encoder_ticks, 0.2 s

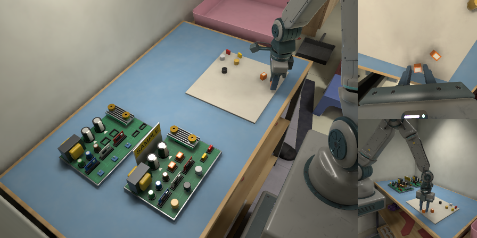R joints 52 32 4 121 -4 26 -68, 341 -319 32, 1 -1 -100, 40 -92 1, 31. Torso joints 458. Base. Camera 164 503 774, 39 -52 -76, -84 -54 -6
2638,2411,2091,3430,1998,2348,1273,31,458,0,0,2048

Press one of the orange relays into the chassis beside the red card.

2637,2414,2090,3430,1997,2344,1273,31,458,0,0,2048
